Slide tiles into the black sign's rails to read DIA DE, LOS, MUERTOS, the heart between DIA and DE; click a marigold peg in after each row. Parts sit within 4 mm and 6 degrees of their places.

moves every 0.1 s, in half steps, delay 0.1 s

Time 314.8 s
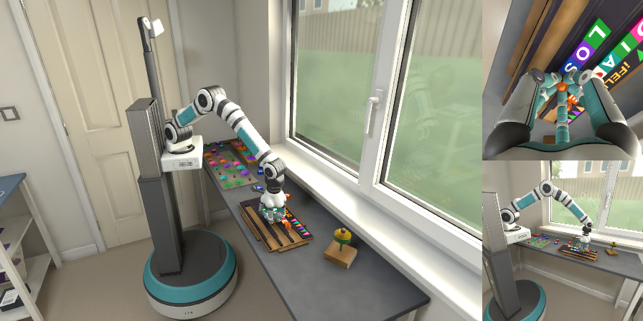C525 R524677486497600509600503503016t500483646i515495646m509512646r490513647l484494646e465556537

hold
R499502503
R496498502
R494500501
Ri472509480m484477480l527510480
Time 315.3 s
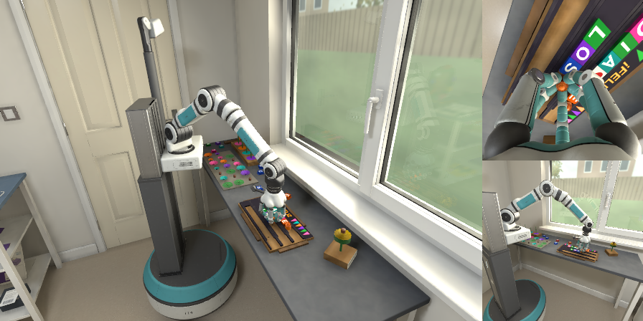C525 R524677486497600509600503503016t500483646i515495646m509512646r490513647l484494646e465556537

R495498504
R498498505
R497502503
hold
R496504502
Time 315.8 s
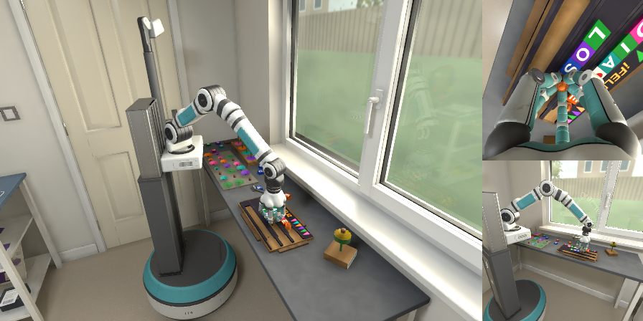C525 R524677486497600509600503503016t500483646i515495646m509513646r490513647l484494646e465555538

R499504503
R499502503
R500500504
R502500504
R503498501
hold
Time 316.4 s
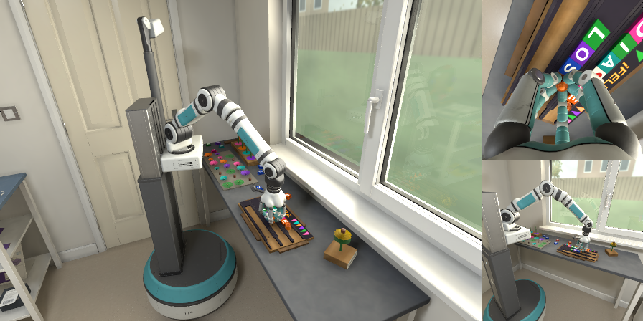C525 R524677486497600509600503503016t500483646i515495646m509512646r490513647l484494646e465555538

R500502500
hold
R498504501
R496504502
hold
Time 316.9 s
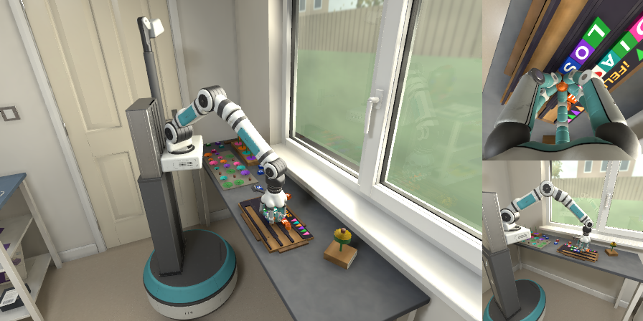C525 R524677486497600509600503503016t500483646i515495646m509512646r490513647l484494646e466556537

hold
R495500498t500520488r517477480l527509481
R495502498
R497500499
R496498500
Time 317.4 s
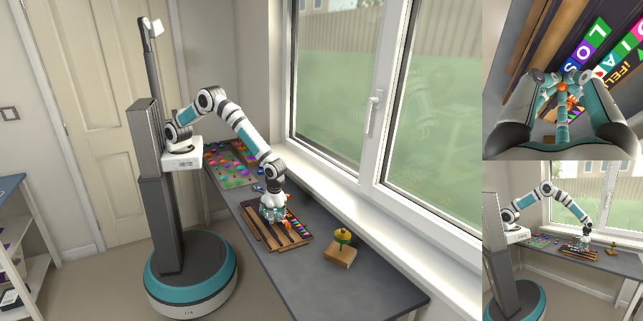C525 R524677486497600509600503503016t500484646i515495646m509513646r490513647l484494646e465556537

hold
R493498499
hold
R496500502
R497502503
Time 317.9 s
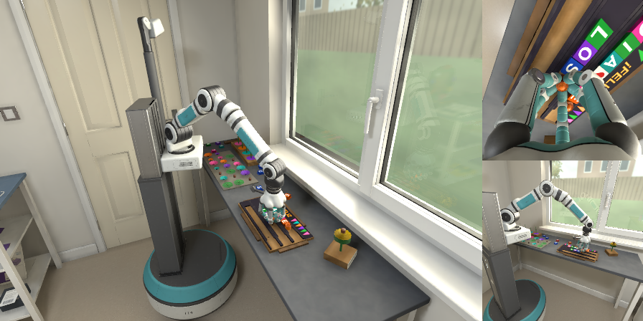C525 R523677485497600509600503503016t500483646i515495646m509513646r490513647l484494646e465556537

R496504502
R499502503
R501500502
R501502502
R499506503
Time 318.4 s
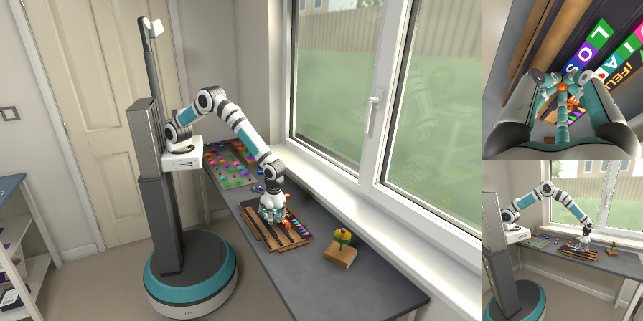C525 R523678485497600509600503503016t500483646i515495646m509513646r490513647l484494646e465556537

R497508503
R497510503
R497510503500500500500i472509479l527508481
R495510504
R495506504499500498500
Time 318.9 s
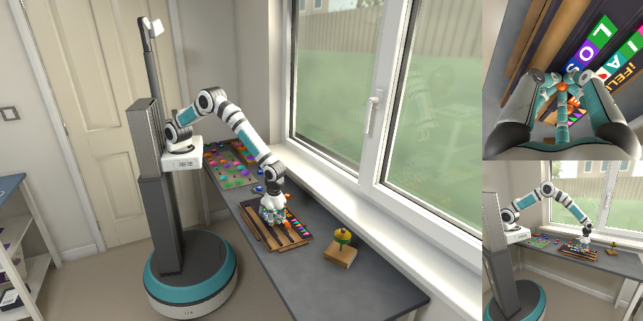C525 R524679485497600509600503503016t500483646i515495646m509512646r490513646l484494646e466557537

R496508502
hold
R497508503497502499500
R497510503
R497508503500500500500
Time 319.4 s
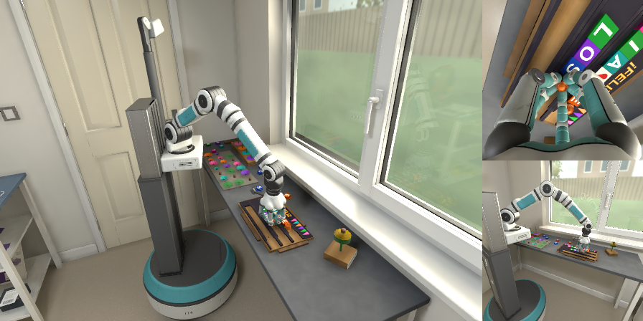C525 R524680485498600507600501502016t500483646i514495645m509512646r490513647l484494646e466556537

R498498501500500500500
hold
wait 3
Rt500518489i476507483m487480484r515481484l523508484
R498496501t500508496i489503494m494491494r507491494l510504494
Rt500499500i500500501m500499500r500499500l501500500
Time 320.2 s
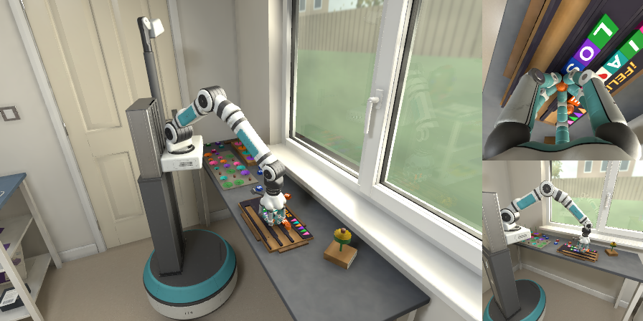C525 R524680485498600507600502502016t500483646i514495645m509513646r490513647l484494646e465556537

R498496501i501500500m501500500r500500499l500499500
R499488503497500499500t500499500r500500499l500500499
R498478505495500498500i501500499m500500499r500500499l500500499
R496474506490500498500t500498499i501499499m501501499r499501499l499500499
R497476508488500497500i503499500m502503500r498503500l497499500
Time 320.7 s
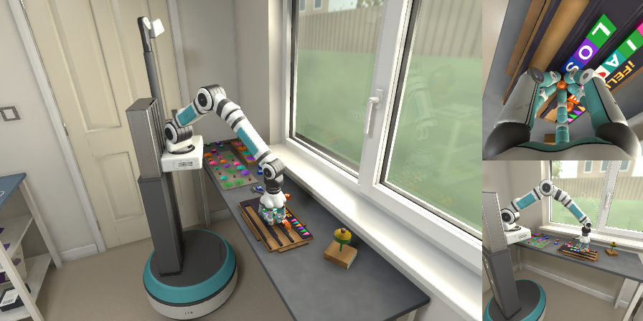C525 R524677486499600506600501502020t500481646i516495646m510514646r488514647l482493647e465554538

Rt500497500i504499501m503504500r498504500
R497494503497500499500l498500500
Ri503499501m502502501
hold
R498498501
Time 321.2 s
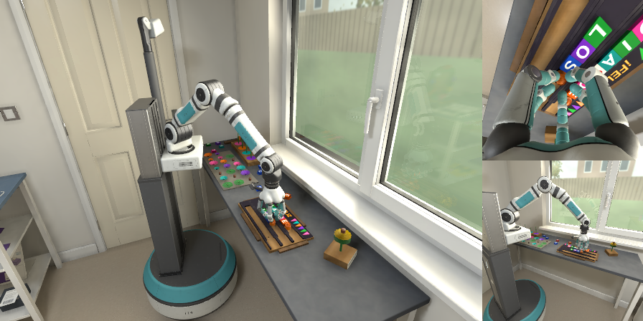C525 R524674486501600500600499502028t500478646i520494646m513518646r486518646l479493646e463550541

hold
hold
R497498499
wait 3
Rt500502500i497501500m498497499r502498500l503501500
Rt500506500i494502500m495494499r504495500l506502500
Rt500509500i491503500m494492500r506492500l509503500
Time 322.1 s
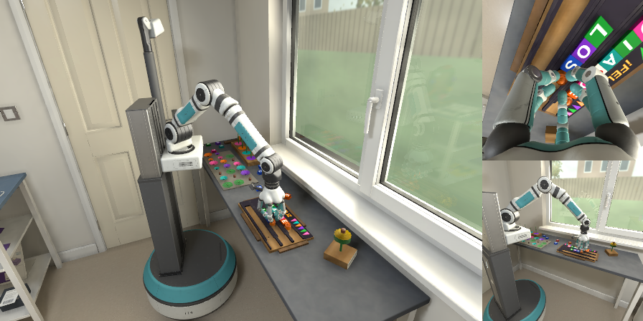C525 R524675486500600500600500502026t500479646i520494647m512517646r487517646l480493646e463550541

Rt500504499i496501498m498497498r503497498l504501498
Rt500512493i481506489m489485489r512484489l518506489
Rt500501500i498500500m499499500r501499500l501501500
Rt500500502i500500503r500500503l499500503
Rt500500503i501500503m501501503r500500503l499500503
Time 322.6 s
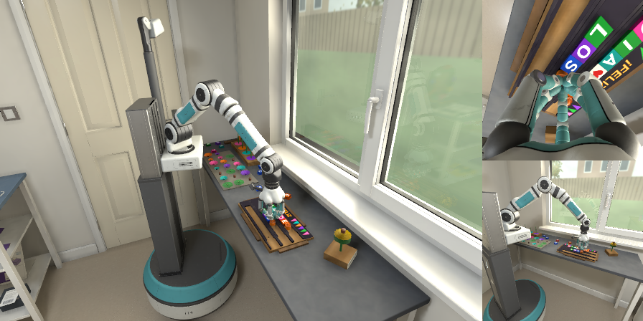C525 R524675486500600500600500502008t500487645i511496645m507509645r493510645l489496645e463550541

Rt500505498i493503496m496494497r504494496l507502497
Rt500517489i476508483m486480484r515480483l523508484
Rt500501500i499500500m499499500r500499500l501500500
R498500501t500501499i498501499m499499499r501498499l501501499
R498506501i499501499r502498499
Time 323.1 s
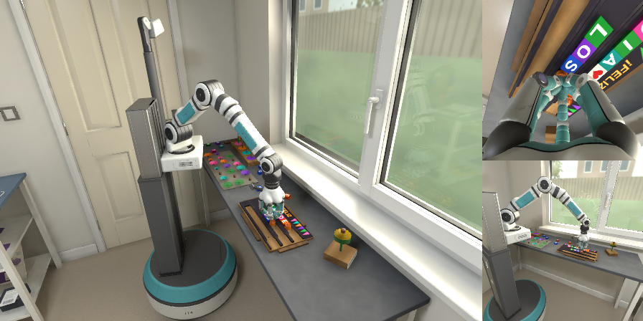C525 R524675486500600500600500502006t500488646i510497646m506509646r494509646l490496646e463550541

R498512501t500503498i497501498m498497498
R498520501t500503499
R497528503
R497530503
R497534503t500505498i493503497m496495497r504494497l507503497
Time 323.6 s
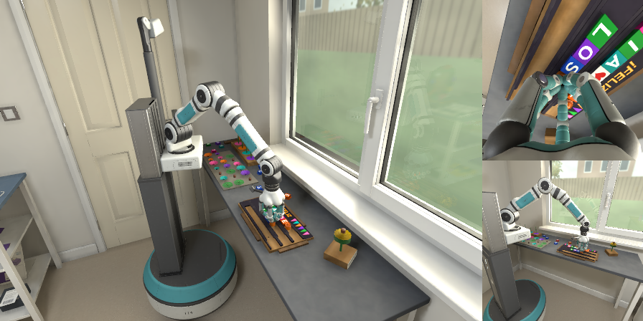C525 R524677486501600499600499502007t500488646i511496646m507509646r494509646l489496645e464552540

R497534503501500502500
R497532503
R497522503
R497506503t500505497r504494496
R497500503
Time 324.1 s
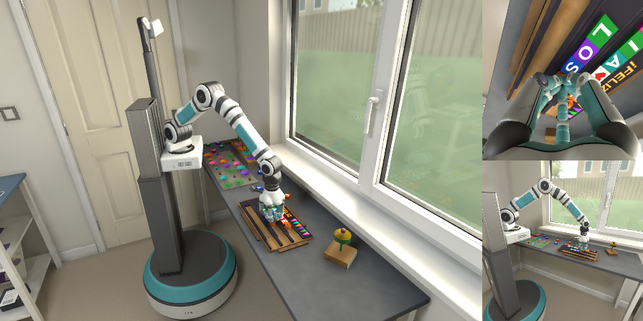C525 R524677486501600499600499502006t500489646i511496646m507508646r494509646l490496646e464552540

R497500503i493503496
hold
hold
R499490503t500495501i505499501m503504501r497504501l495499501
R499478507500502500500t500492501i508498501m505507501r495507501l492498501
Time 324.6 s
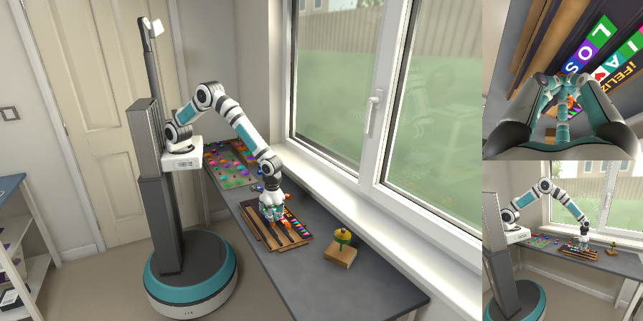C525 R524677486500600500600500502006t500489646i510497646m506509646r494509646l490497646e464551540

R501472528500508500500t500489501i511497501m507509501r493509501l489497501
R502476556500516500500t500489500i512496500m507510500r493510500l488496500
R508486593500526500500t500491500i510497500m506508500r494508500l490497500
R510494618500532500500
R511496630500536500500
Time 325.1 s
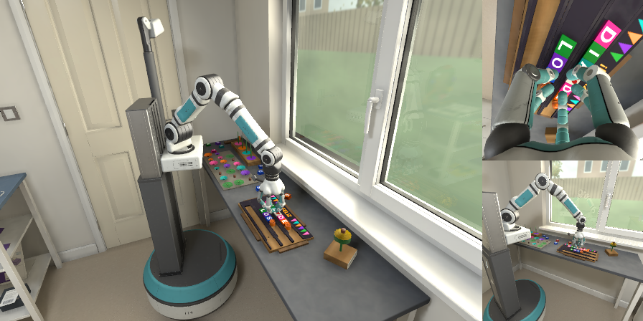C525 R525672501500600499599500486035t500474647i524492646m515520646r485520646l476492646e463545548

R513498634500538500500
R513498634502538499500
R512498632502538499500
R512498632502540499500
R512500632502538499500
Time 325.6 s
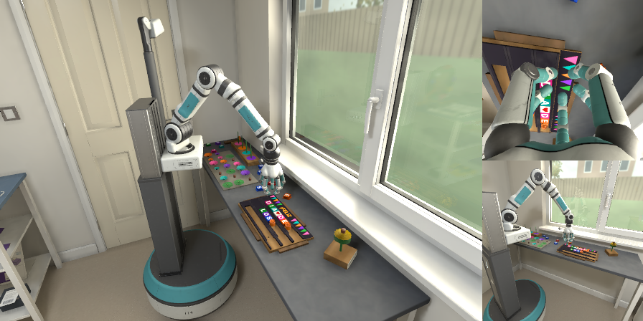C525 R529672538500600499588500452039t500473647i526492647m516522646r484522647l474492647e463537565

R514500631500534500500
R513506630500528500500
R511520615502518499500
R508534593
R504532555
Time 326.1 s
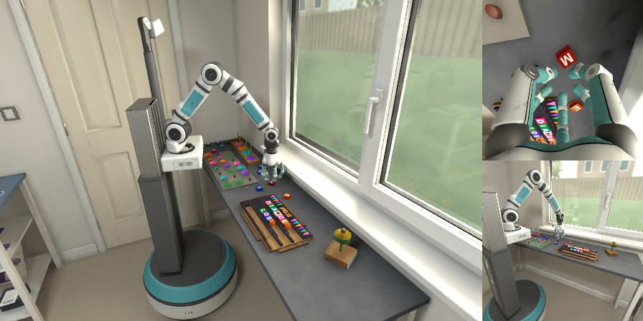C525 R533675572500600498573499432039t500473647i526492647m516522646r484522647l474492647e466535580

R501520523
R500508504502502499500
hold
hold
hold
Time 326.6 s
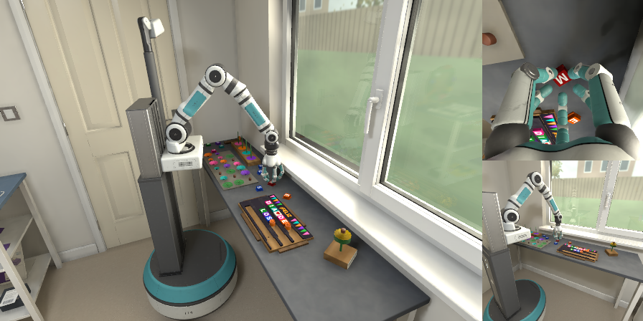C525 R534679578500600499573499431039t500473647i526492647m516522646r484522647l474492647e469538583

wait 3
R499498498
hold
hold
R498504496
R498508496
R499518498
R499524498
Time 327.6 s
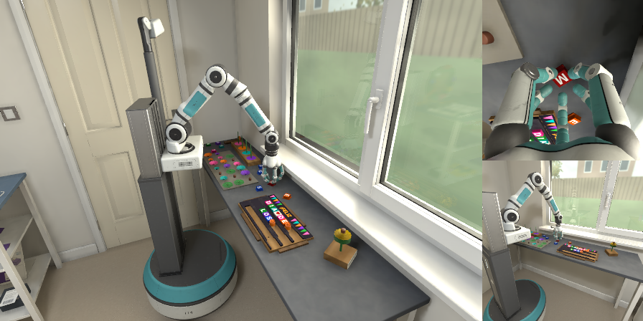C525 R534681577500600499573500431039t500473647i526492647m516522646r484522647l474492647e470538583

R499520498
R497512499
R497504499
hold
hold
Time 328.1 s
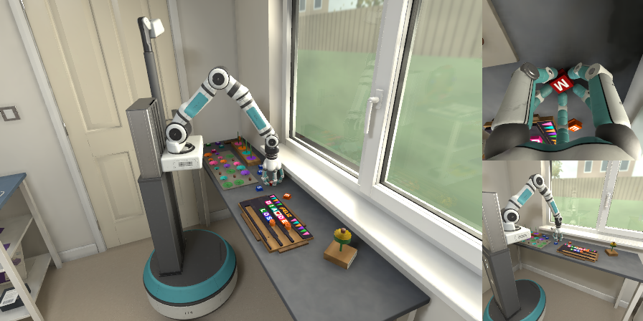C525 R534685577500600499573500431039t500473647i526492647m516522646r484522647l474492647e472541583

Rt500504500i497501500m498498500r502497500l503501500
R499500498t500506500i495501500m497497500r503496500l505501500
R499500498502498499500m497497500r503496500
Rt500505500i495501500m497496500r503496500l505501500
R498498501500500500500t500501500i499500500m497496500r500499500l501500500
R498498501t500504498i495501498m498497498r503496498l505501498
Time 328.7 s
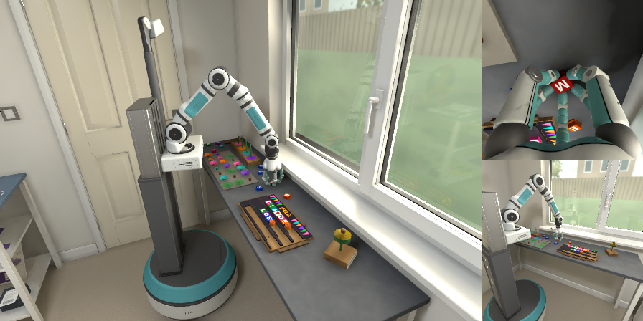C525 R534685577500600500573500432031t500478648i523493647m514519647r486519647l477493647e472541582

R497490499t500507496i491503495m495493495r506492495l509503495
R498476494t500509495i489503494m495492494r507491494l511504494
R497456477502494499500t500508496i490503495l510503495
R494440457502488499500t500507497m494491495r507490494
R491442425501478497500
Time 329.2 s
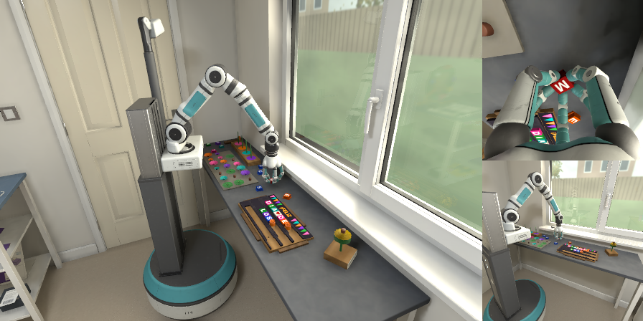C525 R534678574500600500575500434030t500479646i522494646m514520646r486519647l478494646e469538582

R489456396500470496500
R488476381501466497500
R488490377499464498500
R488498377498464496500
R488500377498464494500
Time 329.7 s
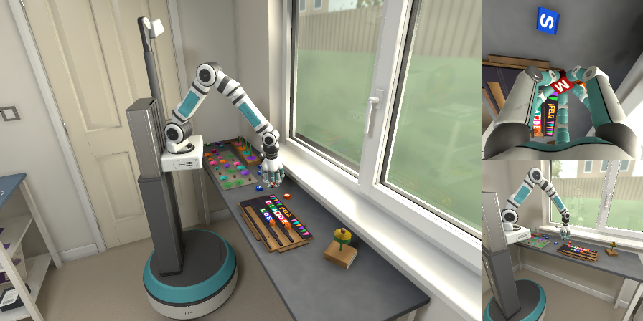C525 R531670545503600502591498459030t500479646i522494646m514520646r486519647l478494646e462535570

R488498377498464494500
R488498377498464496500
R488498377498464496500
R486500377498464494500
R487498379498464494500
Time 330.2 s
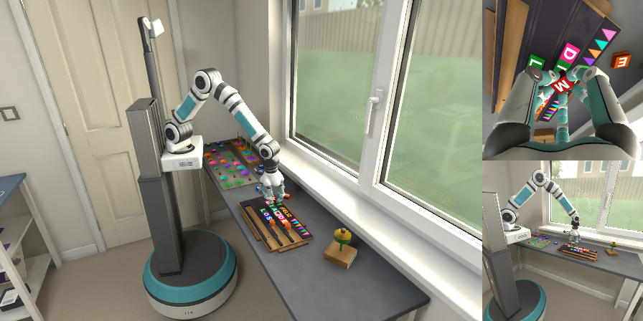C525 R528670510507600503599493492030t500479646i522494646m514520646r486519647l478494646e461540554

R487498379498464494500
R489498378496464495500
R488498377496466495500
R487500379496470495500
R486504384497478497500
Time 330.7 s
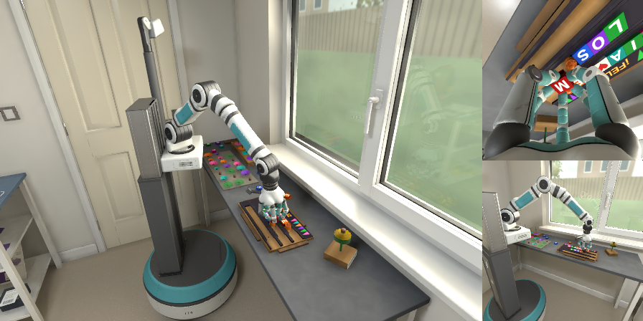C525 R525670476510599504596489525030t500479646i522494646m514520646r486519647l478494646e460551538

R489516400498488496500
R491528423499494498500
R493524455
R496514482
R498506496
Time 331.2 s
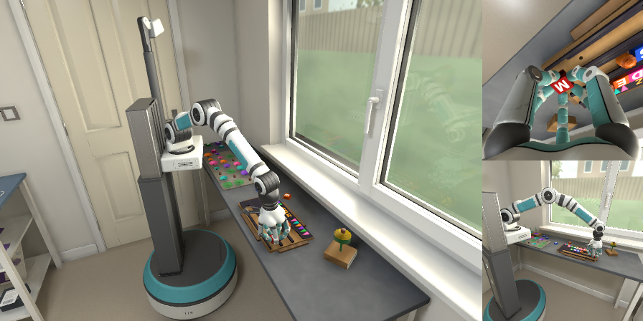C525 R522676455511599505593488534030t500479646i522494646m514520646r486519647l478494646e460567524

Rt500506497i492503496m493491494l509503496
hold
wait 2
R499496503
R498496505
R498496505i492501496m493491495r508490493l509502496
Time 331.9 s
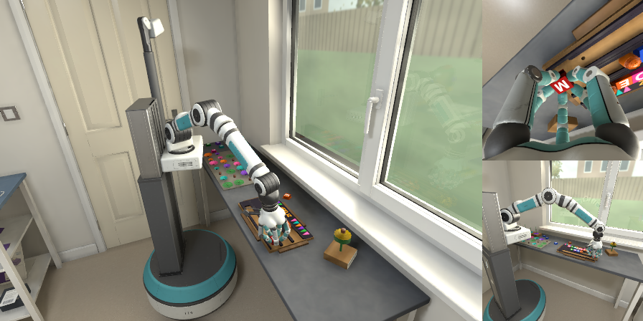C525 R522677454511599504593488534030t500478646i522494646m513519646r486519647l478494646e461568524

hold
hold
hold
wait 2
R498508501499498498500
R497516499
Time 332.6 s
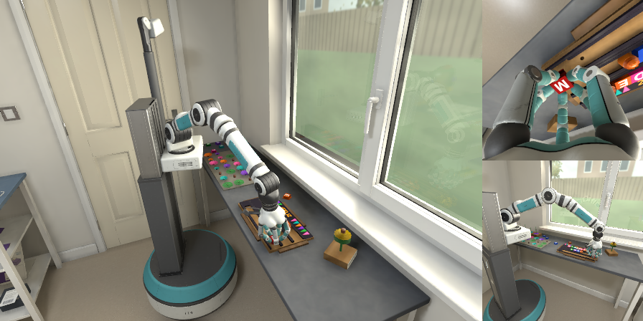C525 R522677455511599504593488534030t500478646i522494646m514519646r486519647l478493646e461567524

R496516500499498498500
R496510502
R496504502499500503500
R496500500498500505500
R496502502496500511500
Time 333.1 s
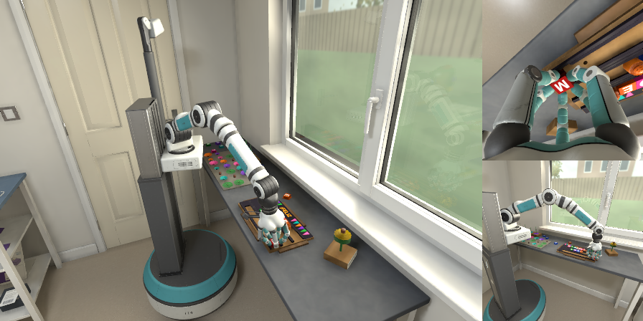C525 R522680454511599504593488535030t500478646i522494646m514519646r486519647l478494646e461569523

R499502503495500513500
R501502502494500511500t500506498i491500497m492492494r508490494
R501502502495500509500
R499502503498500505500
hold
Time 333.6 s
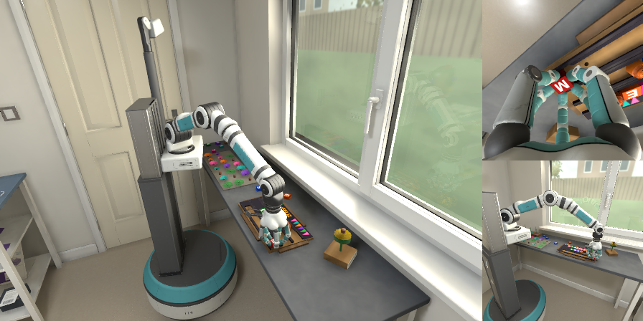C525 R522681454502600500593499536030t500478646i522494646m513519646r486519646l478494646e464571525

Ri490501496m498495498
Rm500495499r507489494
Rt500505498i493501497m500496499r505491495l506501497
R499500503t500502499i497500499m500498499r502497498l502500499
R497498503t500499500i501500500m500500499r500501500l499500500
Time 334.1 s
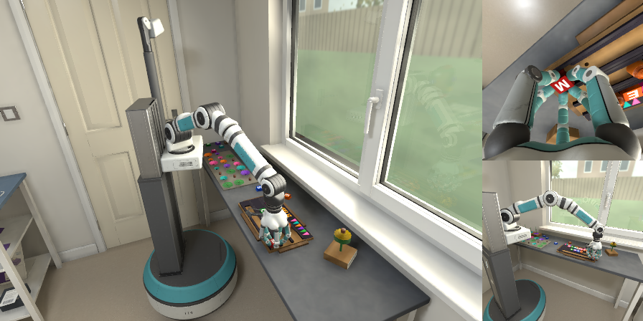C525 R522681454501600500593500535027t500478646i522493647m509518644r487519646l479494646e464571525

Rm500501500r499501500
R499498503t500499500r499501500l499500500
R499498503t500499500i501499500m501501500r499501500l499499500
R498498505502500499500t500496500i503498500m502502500r498503500l497499500
R493496518507500501500
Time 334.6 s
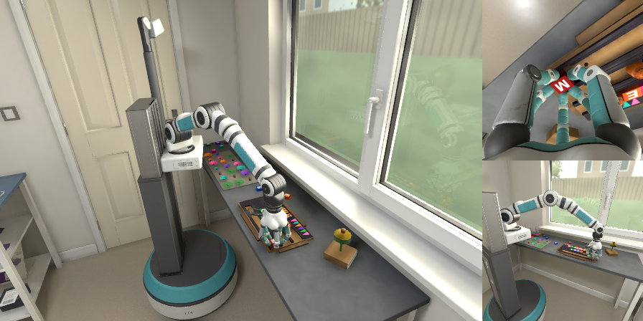C525 R522681455501600500593499536030t500477646i524493647m509519644r486520646l477494646e464571525

R486494537511500506500t500496500i502499500r499502500
R480492559517500508500m501500500
R474490575521500508500t500499500m502500501r499500500l500499500
R469492583518500505500m503500502l500499500
R466494587512500503500m504501502
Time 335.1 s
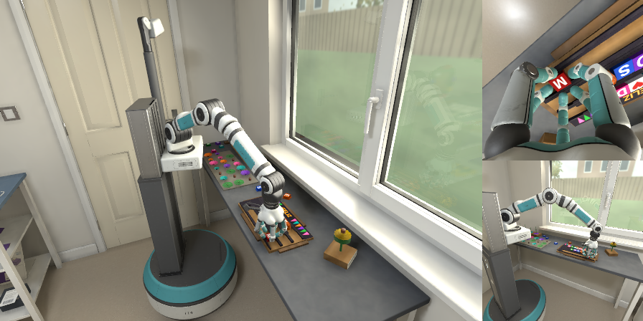C525 R518680467496599512594500535037t500472646i526492647m511521644r485523646l474493646e464566527

R467496589
R467496589503500501500
R467498591m501501500
R465498589
R467498589
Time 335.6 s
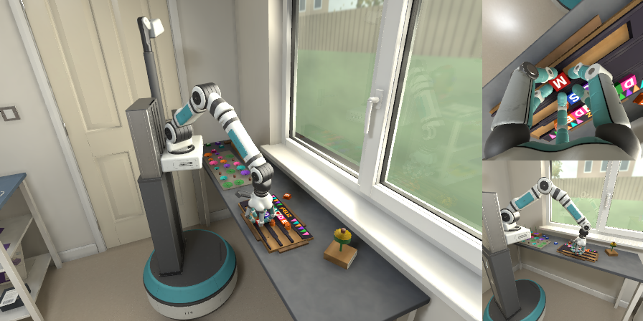C525 R509679491494598517594499535038t500472646i526492647m515522646r484522646l474492646e460551537

R467496589
R469498583
R471498574
R479498553
R487498534
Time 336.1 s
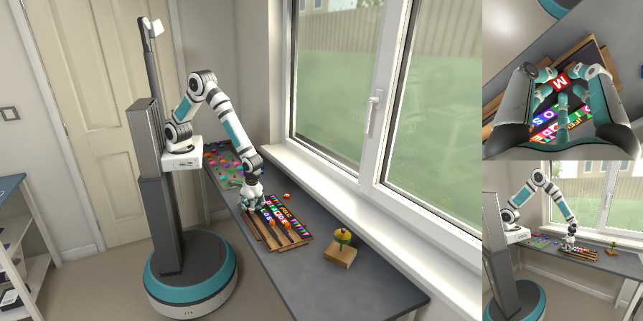C525 R501679514494598517594499535039t500472646i527492647m516522646r484522646l474492646e456540548

R493498518
R495498509
Rm501500500
Rl500499500
hold
hold
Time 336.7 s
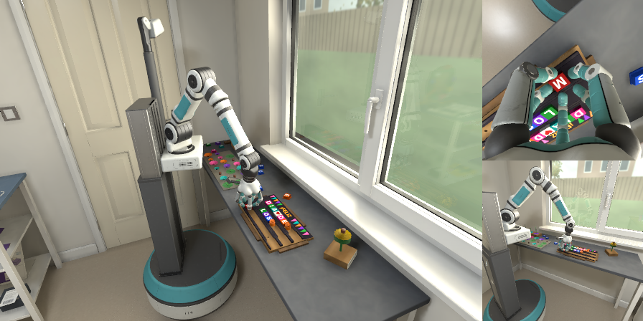C525 R499679519494598518594499535039t500472646i527492647m516522646r484522646l474492647e455538550

R499492503
R498486505
R493484523
R488484547
R483490582497498499500
R482496608
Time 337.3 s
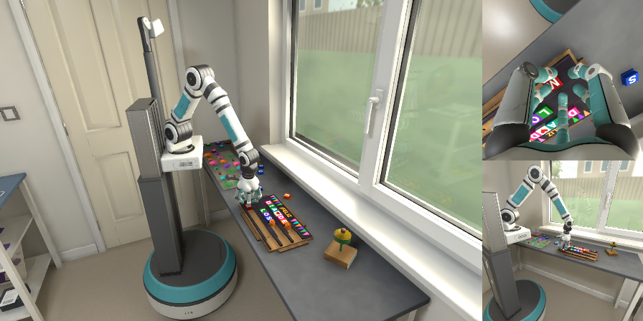C525 R498676525494598518594499535039t500472646i527492647m516522646r484522646l473491647e453535554

R479498622497498499500
R480498624497498499500
R483498625497498497500
R483498627
R483498627499498498500
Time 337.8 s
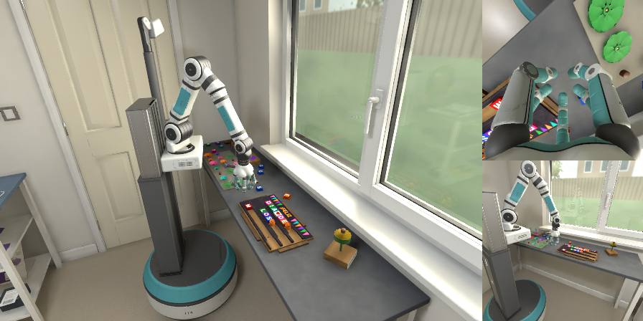C525 R493676557495599514593500537039t500472646i527492647m516522646r484522646l474491647e449527571

R485498626497498499500
R487498626
R485498626499498498500
R483498625499498498500
R481498626499498498500
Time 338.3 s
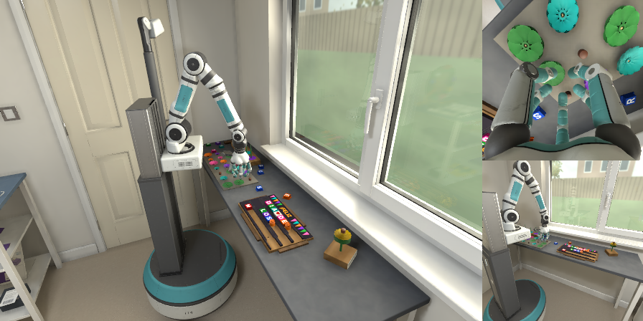C525 R489676592496599510592500539039t500472646i527492647m516522646r484522646l474491647e445523587

R480498624499498498500
R478498625499498498500
R475498624
R473498623499498498500
R470498622
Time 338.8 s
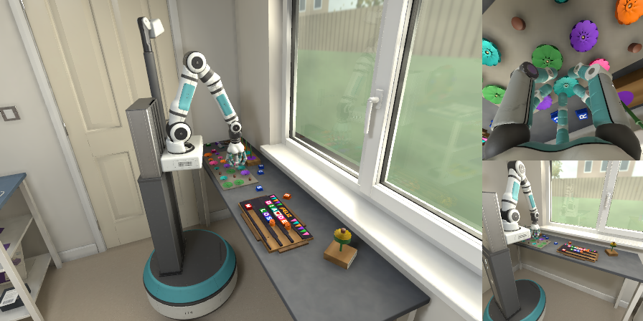C525 R483676627497600507592500540039t500472646i527492647m516522646r484522646l474491647e442523602

R469498625500498500500
R467498624500498500500
R464498623499498498500
R461498622499498498500
R459498622498500501500
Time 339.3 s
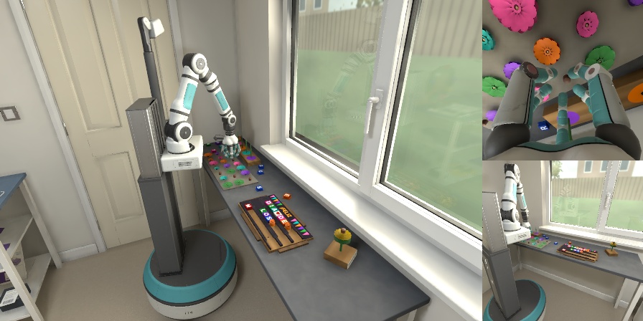C525 R474676661499600504591499542039t500472646i527492647m516522646r484522646l474491647e439527618

R459498622498500501500
R461498622499498498500
R462498623499498498500
R464498623498498501500
R465498620498498501500
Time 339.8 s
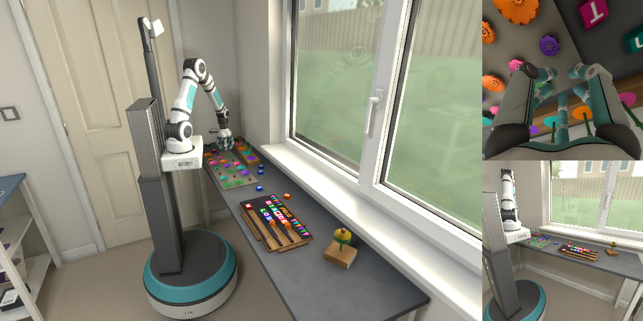C525 R463676695500600501590500543039t500472646i527492647m516522646r484522646l474491647e435535635

R466500617
R472504602
R480510579502500499500
R488512547
R495510519
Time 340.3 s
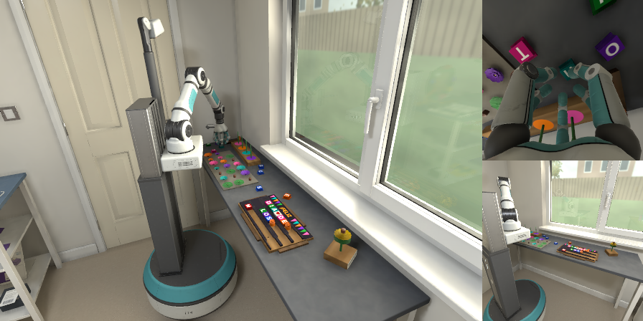C525 R455677724500600499590500544039t500472646i527492647m516522646r484522646l474491647e432547651

R500504504
hold
hold
hold
hold
R500500496
